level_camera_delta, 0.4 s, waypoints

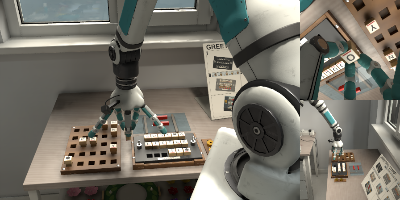R -70 506 739, -1 100 0, -9 0 100, 23, tips 0 -19 147, 109 -36 133, 12 16 147, -12 16 147, -106 -34 135. Base. Camera 1350, 0 48 88, 100 1 0

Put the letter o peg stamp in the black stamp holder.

R597504481500500499485t500503500i500500500m500498499r500497499l500500500 B500500500
